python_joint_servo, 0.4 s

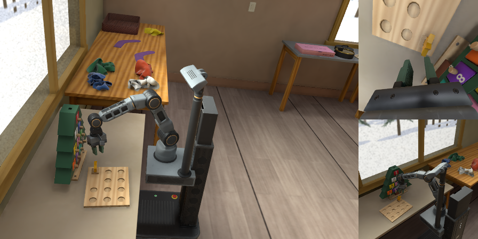R joints -25 20 91 11 71 73, 465 225 137, -11 15 -98, 79 61 0, 29. Torso joints 393. Base. Camera 222 1678 1261, -11 -85 -51, -99 5 13
arm.servo_j([-0.434, 0.356, 1.589, 0.189, 1.240, 1.281])
arm.gripper.move(0.029)
torso.move(0.393)
base.move(0.000, 0.000, 0.000)

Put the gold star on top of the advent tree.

arm.servo_j([-0.344, 0.343, 1.667, 0.392, 1.182, 1.347])
base.move(0.000, 0.000, -0.001)
